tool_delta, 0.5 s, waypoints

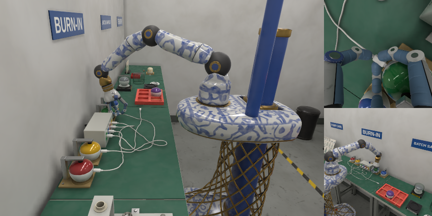R -222 499 1129, 34 94 -1, -94 34 -1, 13, tips 0 -21 137, 12 2 134, -11 3 134. Base. Camera 535, 1 37 93, 100 -4 0

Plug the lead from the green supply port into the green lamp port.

R501509491499500500487t500514492i489499494m511498494 B500500500
